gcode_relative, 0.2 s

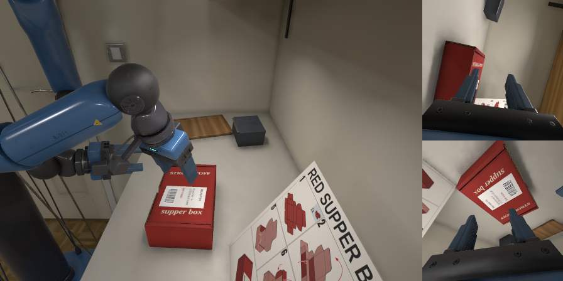R 564 121 200, 4 37 -93, -99 11 0, 60. L 386 183 142, 71 68 -15, 10 10 99, 50. Base. Camera 801 -215 518, -37 78 -51, 91 42 -1

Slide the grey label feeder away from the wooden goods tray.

T1 G91 G1 X2.4 Y-1.9 Z2.5
T2 G91 G1 X-0.9 Y1.8 Z2.7
